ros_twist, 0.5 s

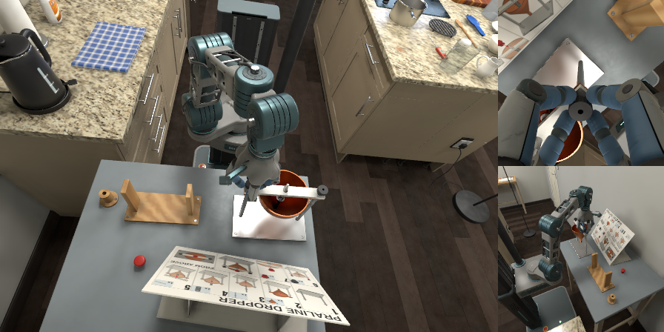R 472 19 249, 0 0 -100, -100 4 0, 25, tips 0 -21 158, 22 0 158, 0 22 158, -22 0 158. Base. Camera 778 -69 846, -51 12 -85, 0 99 14

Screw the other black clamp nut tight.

twist: {linear: {x: 0.000, y: 0.000, z: 0.000}, angular: {x: 0.00, y: 0.00, z: -0.80}}
gripper: {position: 0.006}
thumb: {thumb_x: 0.000, thumb_y: 0.016, thumb_z: -0.006}
index: {index_x: -0.022, index_y: 0.000, index_z: -0.010}
middle: {middle_x: 0.000, middle_y: -0.025, middle_z: -0.011}
ring: {ring_x: 0.023, ring_y: 0.000, ring_z: -0.011}
cmd_vel: {linear: {x: 0.000, y: 0.000}, angular: {z: 0.000}}
